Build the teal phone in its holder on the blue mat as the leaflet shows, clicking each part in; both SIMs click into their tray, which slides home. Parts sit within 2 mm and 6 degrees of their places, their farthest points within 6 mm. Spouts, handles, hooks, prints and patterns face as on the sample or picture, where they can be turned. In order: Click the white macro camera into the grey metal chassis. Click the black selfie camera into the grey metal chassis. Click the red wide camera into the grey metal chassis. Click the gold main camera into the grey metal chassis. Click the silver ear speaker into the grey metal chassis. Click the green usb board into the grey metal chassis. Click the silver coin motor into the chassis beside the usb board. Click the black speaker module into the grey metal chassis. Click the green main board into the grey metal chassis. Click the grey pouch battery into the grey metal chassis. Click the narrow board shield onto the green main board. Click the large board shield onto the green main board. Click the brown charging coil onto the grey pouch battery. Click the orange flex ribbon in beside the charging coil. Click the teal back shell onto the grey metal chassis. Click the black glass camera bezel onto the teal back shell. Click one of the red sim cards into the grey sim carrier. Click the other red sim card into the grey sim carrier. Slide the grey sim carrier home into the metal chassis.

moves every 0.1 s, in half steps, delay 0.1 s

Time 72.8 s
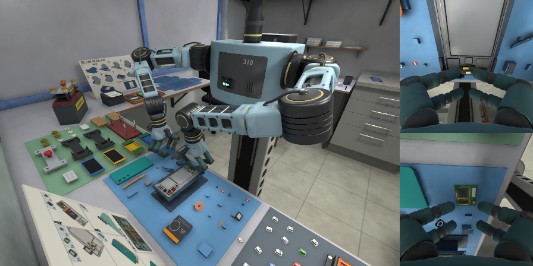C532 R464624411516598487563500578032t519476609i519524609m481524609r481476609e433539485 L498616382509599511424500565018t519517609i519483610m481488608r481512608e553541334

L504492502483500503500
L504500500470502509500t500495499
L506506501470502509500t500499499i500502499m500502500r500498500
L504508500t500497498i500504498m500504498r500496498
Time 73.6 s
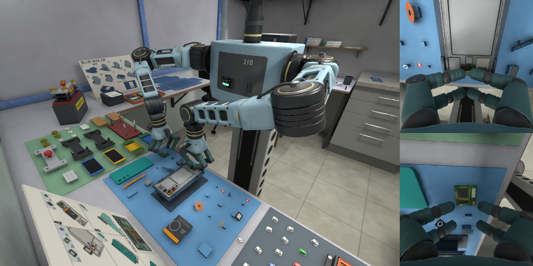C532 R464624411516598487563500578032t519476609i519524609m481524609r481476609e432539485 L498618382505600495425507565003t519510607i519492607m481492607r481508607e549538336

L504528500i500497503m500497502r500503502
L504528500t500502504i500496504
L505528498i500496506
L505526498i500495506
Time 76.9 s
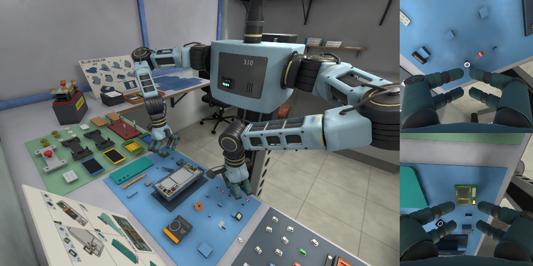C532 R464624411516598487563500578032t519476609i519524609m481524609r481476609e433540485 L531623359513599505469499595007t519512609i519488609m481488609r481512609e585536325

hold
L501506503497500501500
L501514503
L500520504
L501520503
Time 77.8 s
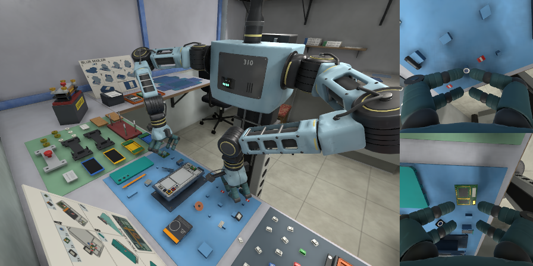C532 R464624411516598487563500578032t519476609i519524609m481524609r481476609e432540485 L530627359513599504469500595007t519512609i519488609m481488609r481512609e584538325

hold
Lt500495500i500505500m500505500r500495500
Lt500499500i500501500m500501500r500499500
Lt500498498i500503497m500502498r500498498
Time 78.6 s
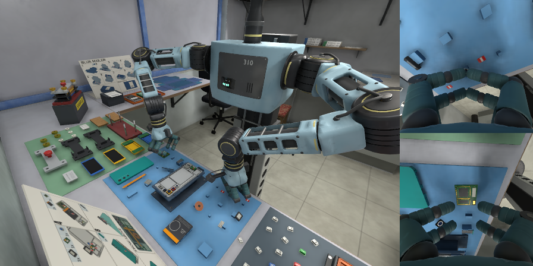C532 R464624411516598487563500578032t519476609i519524609m481524609r481476609e432540485 L530627359513599504469500595000t519508609i519492610m481494607r481506607e584538325

L502490501t500496498m500504498r500496498
L499486502
L492474508500504500500
L479462513500510500500
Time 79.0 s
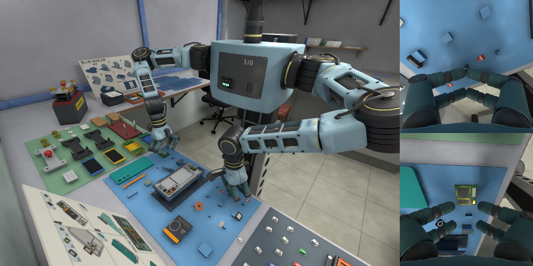C532 R464624411516598487563500578032t519476609i519524609m481524609r481476609e432540485 L530625359513599504469500595000t519508609i519492610m481494608r481506608e584538325

L449452526500524500500
L419448539500538500500
L394454552500550500500e377480526
L380462559500554500500e365486539
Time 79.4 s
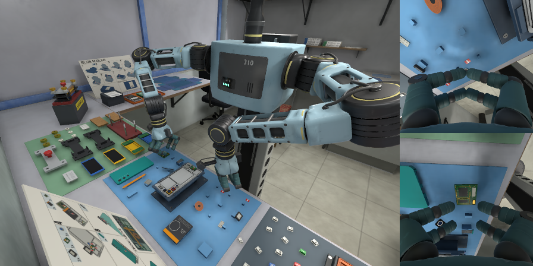C532 R464624411516598487563500578032t519476609i519524609m481524609r481476609e432540485 L519617364514599501486500599000t519508609i519492610m481494608r481506608e572534326

L377474560500556500500
L385486556500552500500
L412494546499542502500
L441498531501528503500
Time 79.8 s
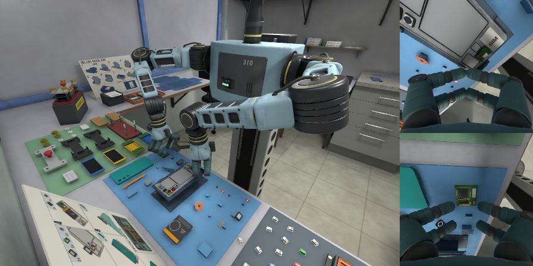C532 R464624411516598487563500578032t519476609i519524609m481524609r481476609e432540485 L502614373515599497513501599000t519507609i519492610m481494608r481506608e556534332

L471502516i500508494
L489506504
hold
L502506501499500502500
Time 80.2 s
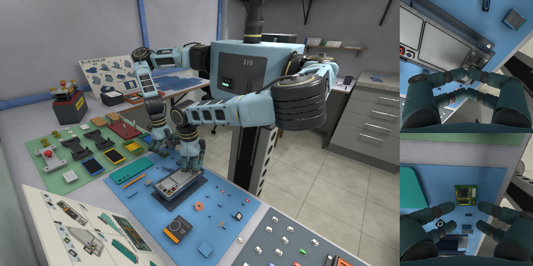C532 R464624411516598487563500578032t519476609i519524609m481524609r481476609e432540485 L496615375514599497522500598000t519508609i519492610m481494608r481506608e549535337

L502502501
hold
hold
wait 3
L504500500
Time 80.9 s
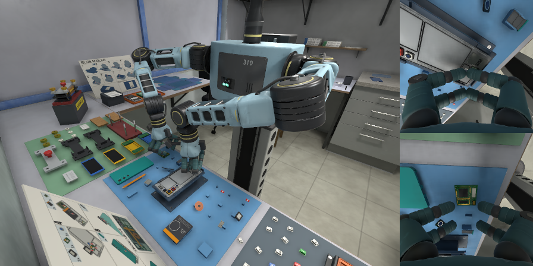C532 R464624411516598487563500578032t519476609i519524609m481524609r481476609e433540485 L496615375513599496522501598000t519508609i519492610m481494608r481506608e549535337

hold
hold
L503498499
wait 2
L503504499499500506500
L503508499500500511500
L504510500499500513500
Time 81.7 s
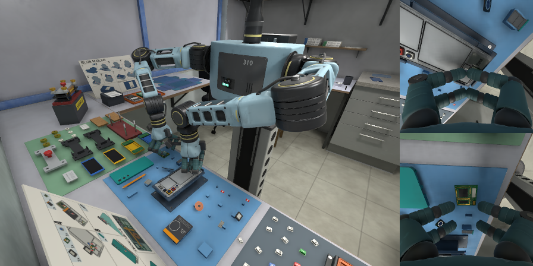C532 R464624411516598487563500578032t519476609i519524609m481524609r481476609e433540485 L496615375512599496522501598000t519508609i519492610m481494608r481506608e549535336

L504508500500500511500
L504506502
L502504501t500497499i500506495m500503498r500497498
Lt500499499i500502498m500501499r500499499
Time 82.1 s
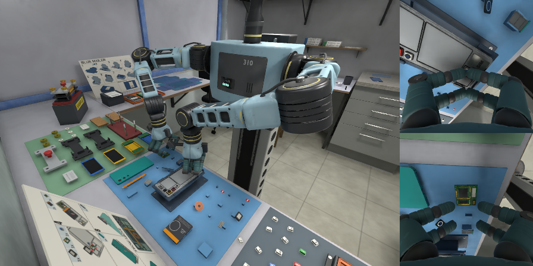C532 R464624411516598487563500578032t519476609i519524609m481524609r481476609e433540485 L496617375507600496522503598000t519508609i519492610m481494608r481506608e551535335

Lt500501500i500499500m500499500r500501500
Lt500503499i500496500m500497500r500503500
Lt500506500i500494501m500495500r500505500
Li500495500m500494500r500506500
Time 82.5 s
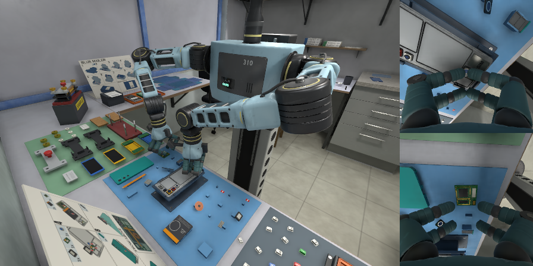C532 R464624411516598487563500578032t519476609i519524609m481524609r481476609e433540485 L496617375506600496522502598004t519510609i519490609m481492608r481508608e551536335

Lm500495501r500505501
hold
Lt500501500r500502501
L503496499
L503494499
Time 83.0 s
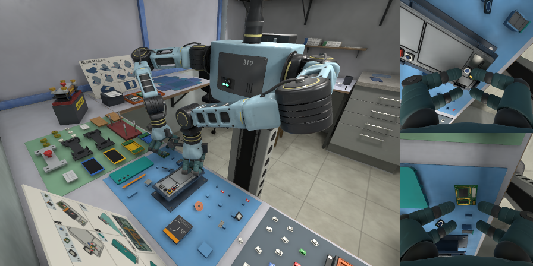C532 R464624411516598487563500578032t519476609i519524609m481524609r481476609e433540485 L496617375506600496522502598012t519514609i519486609m481487609r481513609e551536335

L503490499
L502490501
L502492501
hold
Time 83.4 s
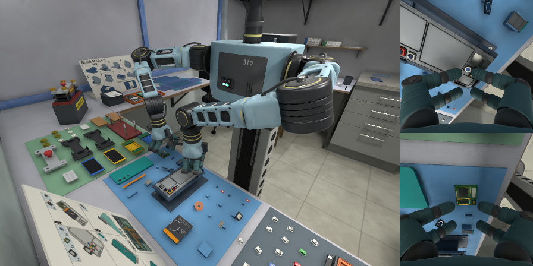C532 R464624411516598487563500578032t519476609i519524609m481524609r481476609e433540485 L496616375506600496522502598013t519514609i519486609m481486609r481514609e551535335

hold
hold
L503496499
hold
hold
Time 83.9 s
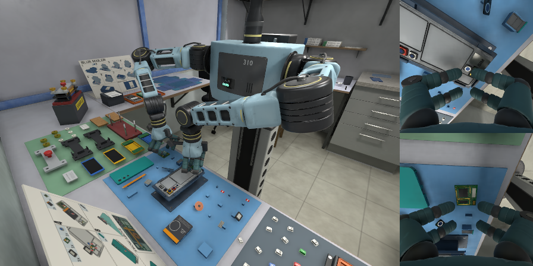C532 R464624411516598487563500578032t519476609i519524609m481524609r481476609e433540485 L496615375506600496522502598013t519514609i519486609m481486609r481514609e551535335

L504498502
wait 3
L504502502502500496500t500495500i500505500m500505500r500495500
L505504502503500493500
L507504503503500493500t500495500i500505500m500505500r500495500
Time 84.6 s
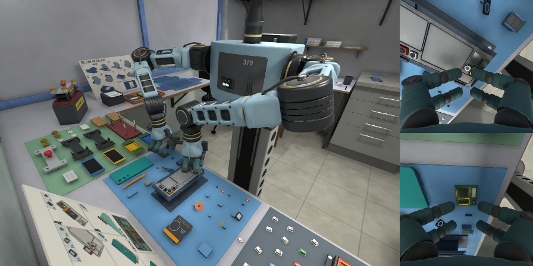C532 R464624411516598487563500578032t519476609i519524609m481524609r481476609e433540485 L496615375507600496522502598008t519512609i519488609m481488609r481512609e551535335

L508504501t500495500i500505500m500505500r500495500
L506512501t500495500i500505500m500505500r500495500
L504520500t500499499i500501499m500501499r500499499
L502524501t500498498i500504497m500503498r500496498
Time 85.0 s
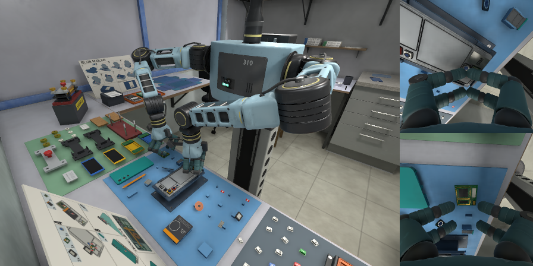C532 R464624411516598487563500578032t519476609i519524609m481524609r481476609e433540485 L497616375510599498522500598000t519506610i519493610m481493609r481507609e551536335

L502526501t500497498i500504497m500504497r500496497
L502528501t500496499i500506498m500506497r500494496
L503528499i500506498m500506496r500494496
L503528499m500506496
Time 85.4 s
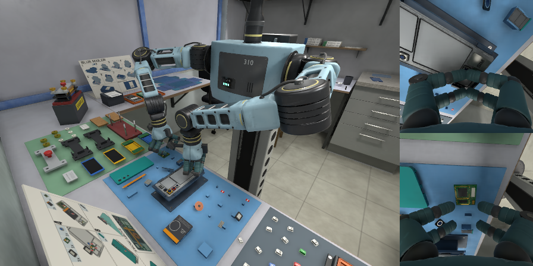C532 R464624411516598487563500578032t519476609i519524609m481524609r481476609e432540484 L497618376508600498522500598000t519505605i519494605m481494608r481506609e551537335

L504524500
L504514500t500501503i500502502m500502498r500497498
L505504498t500506504i500496504m500496500r500504500
L505496498t500510505i500492505m500492501r500508501
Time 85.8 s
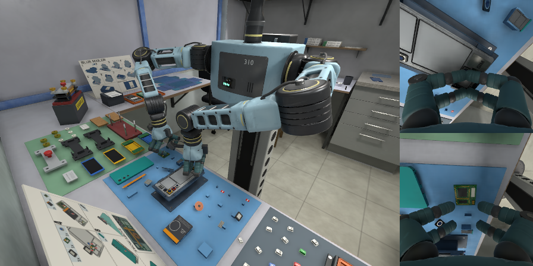C532 R464624411516598487563500578032t519476609i519524609m481524609r481476609e432540484 L497618376508600498522500598000t519505604i519494604m481494608r481506608e551537335

L504490500t500510505i500492505m500492501
L505486502t500510506i500491505
L505486504t500508505i500496502
L504484502m500499500r500501500
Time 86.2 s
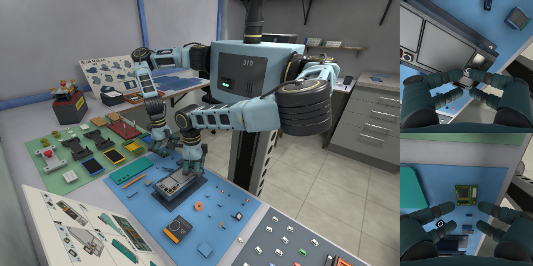C532 R464624411516598487563500578032t519476609i519524609m481524609r481476609e432540485 L497617375509600498522500598012t518515609i519486609m481486609r481513609e551536335

L505482498t500504500i500497500m500497500r500504500
L515478485500504500500t500501499m500497500
L532476466501510503500
L561480437501520507500t500499499
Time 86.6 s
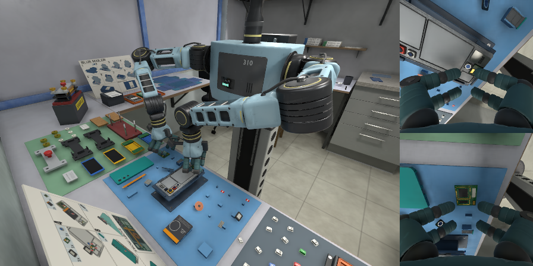C532 R464624411516598487563500578032t519476609i519524609m481524609r481476609e433540485 L498614374510599497523500597019t518519610i519483609m481483609r481517609e553534334

L585490411502528510500
L603500390504534511500
L613512382506536511500e669494463
Re500496496 L615524378506538511500e675502481
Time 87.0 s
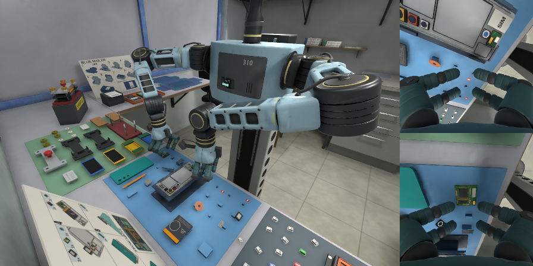C532 R464624411516598487563500578032t519476609i519524609m481524609r481476609e433540485 L509612363505600498535500594019t518518609i519483609m481483609r481517609e569532327

L617538379506538511500e667508497
L608546388507536510500
L596550401505530509500
L569540428504522506500
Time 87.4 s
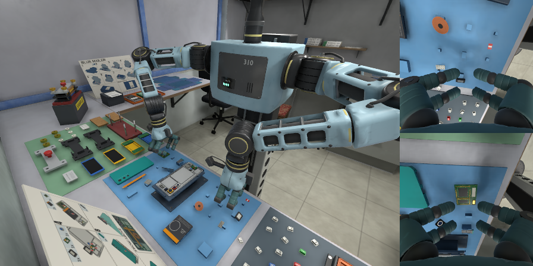C532 R464624411516598487563500578032t519476609i519524609m481524609r481476609e432539484 L528618341497600502556500583019t518518609i519483609m481483609r481517609e601534326

L544530454503514503500
L520518478
L510512493
L503508499
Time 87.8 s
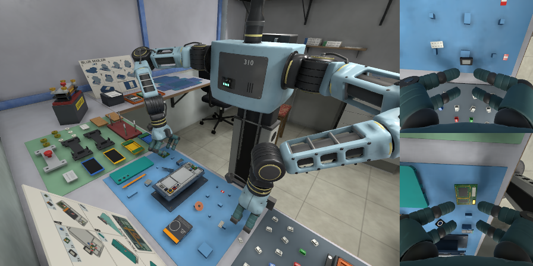C532 R464624411516598487563500578032t519476609i519524609m481524609r481476609e432539484 L536623333495600505562499578019t518518609i519483609m481483609r481517609e607535327

L502506501
hold
hold
hold
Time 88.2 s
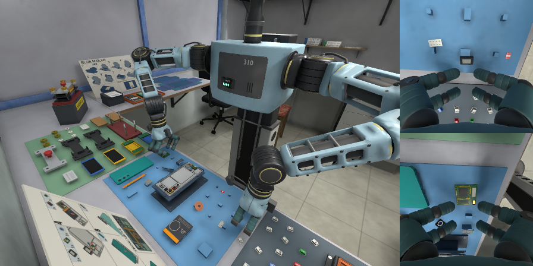C532 R464624411516598487563500578032t519476609i519524609m481524609r481476609e432539484 L536624333495600505562499578019t518518609i519483609m481483609r481517609e607536327

hold
hold
L498498504
hold
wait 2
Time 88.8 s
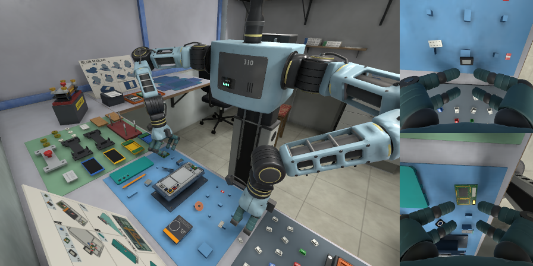C532 R464624411516598487563500578032t519476609i519524609m481524609r481476609e432539484 L535624333495600505562499578019t518518609i519483609m481483609r481517609e607536327

hold
L498508505
L494514508499502502500
L491518509
L492516508
L495514507
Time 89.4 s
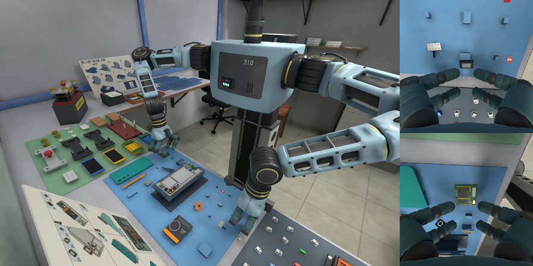C532 R464624411516598487563500578032t519476609i519524609m481524609r481476609e432539484 L534626334495600504563500578019t518518609i519483609m481483609r481517609e605537327

L495510507
hold
Lt500495500i500505500m500505500r500495500
hold
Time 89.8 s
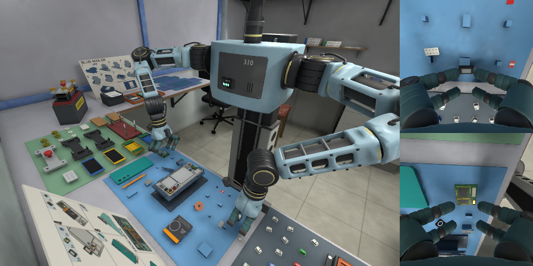C532 R464624411516598487563500578032t519476609i519524609m481524609r481476609e432539484 L533628335495600505563500578019t518518609i519483609m481483609r481517609e604537326

Lt500495500i500505500m500505500r500495500
Lt500499500i500501500m500505500r500495500
L502500501m500505500r500495500
Lt500500499m500505500r500495500
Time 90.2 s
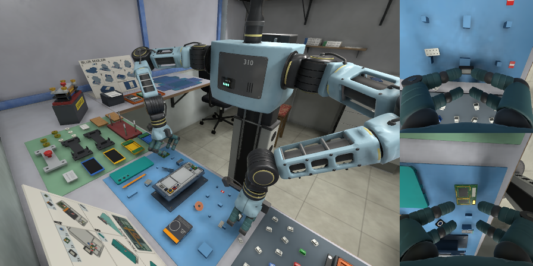C532 R464624411516598487563500578032t519476609i519524609m481524609r481476609e432539484 L533628335494600504563500578013t518514610i519485610m481488609r481512609e604537326

Lm500505500r500495500
Lt500498499i500503498m500501499r500499499
Lt500495497i500506496m500504496r500496496
Lt500493495i500510493m500507493r500493493
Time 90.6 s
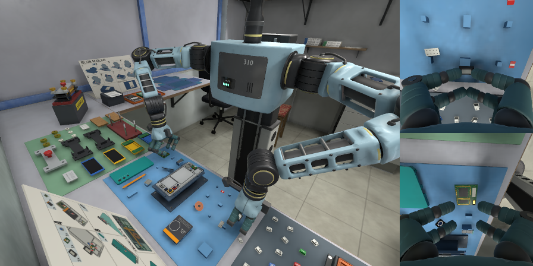C532 R464624411516598487563500578032t519476609i519524609m481524609r481476609e432539484 L533628335495600504563500578013t518514609i519486610m481493609r481507609e604537326

Li500511492r500492493
L502498501t500493495r500493495
L502496501
L502490501
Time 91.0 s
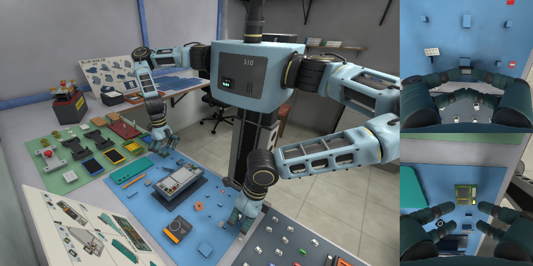C532 R464624411516598487563500578032t519476609i519524609m481524609r481476609e432539484 L533628335495600504563500578012t519514609i519486610m481494607r481505607e604537326

L499486502
L497472507496500498500
L487460519495500496500
L466448542490502487500e444476488
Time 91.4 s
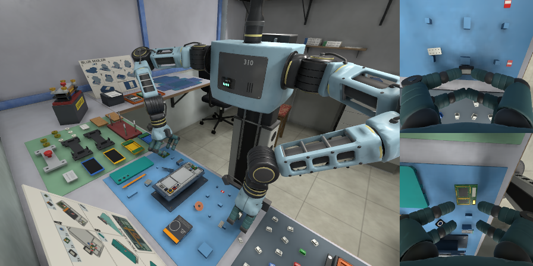C532 R464624411516598487563500578032t519476609i519524609m481524609r481476609e432539484 L533625335495600504563500578012t519514609i519486610m481494607r481505607e604536327

L444444567483502479500e391468485
L419444593476504470500
L408452610472504466500
L399462619469504462500
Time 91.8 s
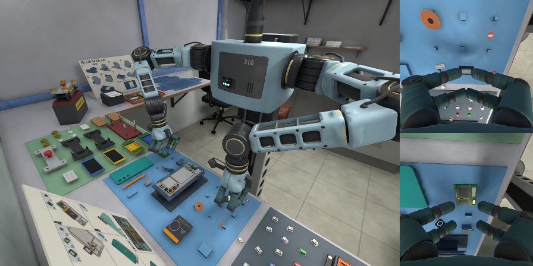C532 R464624411516598487563500578032t519476609i519524609m481524609r481476609e432539484 L522616347509599492564500577012t519514609i519486610m481494607r481505607e582531325

L398476621468504464500
L404486617470506465500
L413492608472506470500
L437494584479504478500
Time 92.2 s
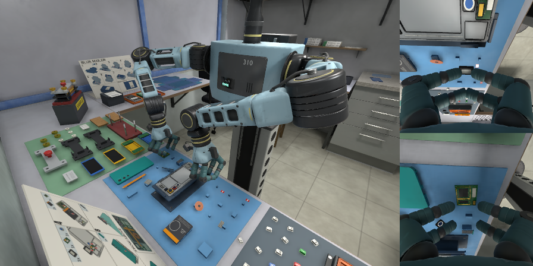C532 R464624411516598487563500578032t519476609i519524609m481524609r481476609e432539484 L508613363527593476566500575012t519514609i519486610m481494607r481505607e555531333

L461496555488502488500
L483502528495502496500
L496504509
L501506503
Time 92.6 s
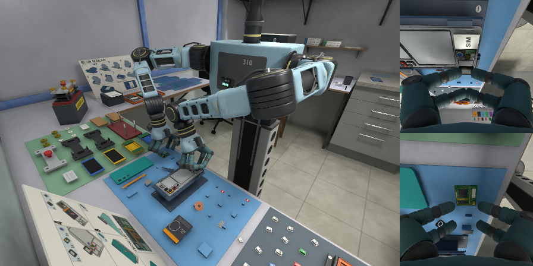C532 R464624411516598487563500578032t519476609i519524609m481524609r481476609e432539484 L502612372534589469567500574012t519514609i519486610m481494607r481505607e539534345

hold
L502504501500500500500
hold
hold
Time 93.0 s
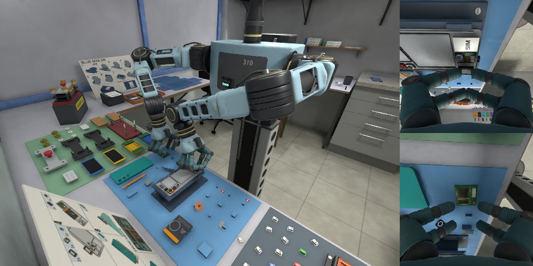C532 R464624411516598487563500578032t519476609i519524609m481524609r481476609e432539484 L501613372534589469567500574012t519514609i519486610m481494607r481505607e538534346

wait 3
L503498499
L505498498
hold
hold
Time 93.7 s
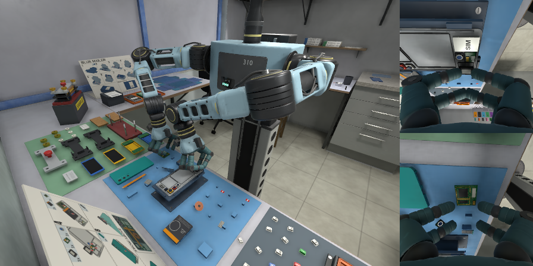C532 R464624411516598487563500578032t519476609i519524609m481524609r481476609e432539484 L502613372534589469567500574012t519514609i519486610m481494607r481505607e538534345

hold
L502500501
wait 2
L502502501502502505500
L502504501502502510500
L501506498501502512500
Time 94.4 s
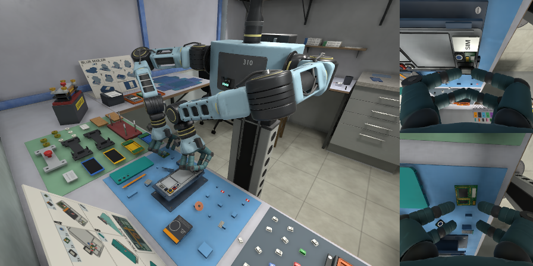C532 R464624411516598487563500578032t519476609i519524609m481524609r481476609e432539484 L502613372533589469567501574012t519514609i519486610m481494607r481505607e538534345

L501506498502502510500
hold
L503504499
L504508502499500502500
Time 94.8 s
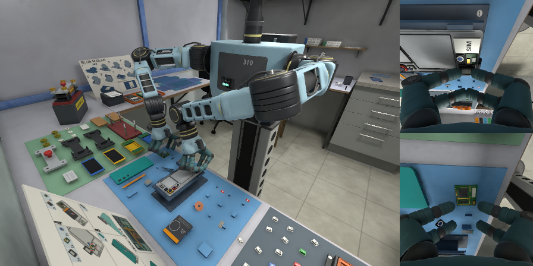C532 R464624411516598487563500578032t519476609i519524609m481524609r481476609e432539484 L501614372528591470568503573012t519514609i519486610m481494607r481505607e540534344

L504516502
L504520502
L502526501t500494497i500512491
L502528501t500493497i500512493
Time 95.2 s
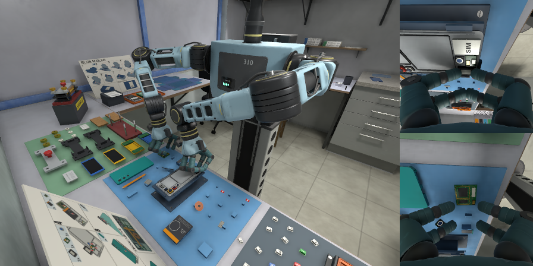C532 R464624411516598487563500578032t519476609i519524609m481524609r481476609e432539484 L501615372527591469568504573013t519514608i519485609m481494607r481505607e540535344

L500530500
hold
hold
L500518500
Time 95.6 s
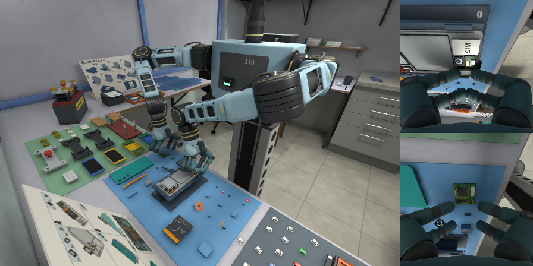C532 R465624411516598487563500578032t519476609i519524609m481524609r481476609e432539484 L502616372526592470568505574013t518513606i519484607m481494607r481505607e541535343

L500508500
L500500500
L500494500t500495499i500509497m500505497r500496497
L502494501t500498499i500503498m500502499r500498499
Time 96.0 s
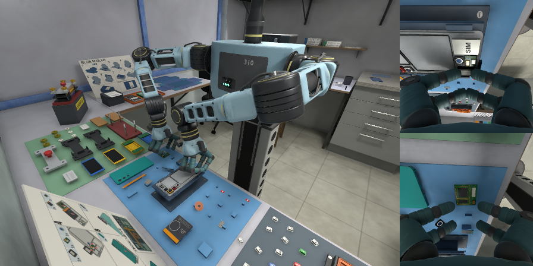C532 R464624411516598487563500578032t519476609i519524609m481524609r481476609e432539484 L501616372526592471568504573013t518514608i519485609m481494607r481506607e541535343

Lt500501498i500498498m500499500r500501500
Lt500503499i500496499m500497500r500503500
Lt500504499i500496499m500497499r500503499
L502498501t500501500i500498500m500491500r500509500
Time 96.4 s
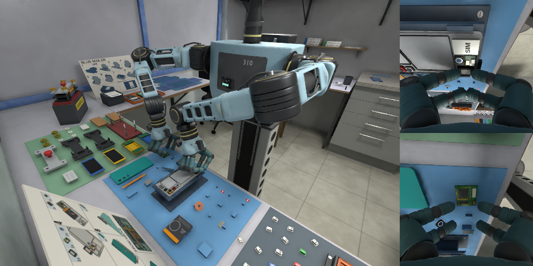C532 R464624411516598487563500578032t519476609i519524609m481524609r481476609e432539485 L501615372528591470568504573018t518516607i519482608m481492607r481508607e540534344

Lt500500501i500501501m500491501r500509501
Lt500500502
Lt500501502i500501501m500496501
L504498502r500502501
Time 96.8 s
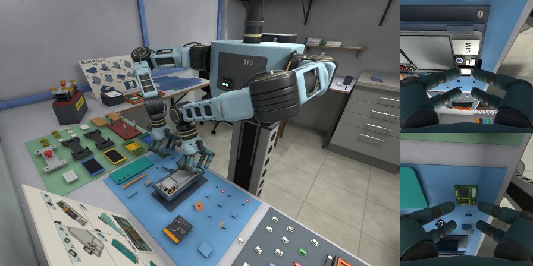C532 R464624411516598487563500578032t519476609i519524609m481524609r481476609e432539484 L501615372528591469568504573018t518517609i519483609m481483608r481517608e540534344

L504494502m500499501
L504492502
L503490499
L503488499
L503486499
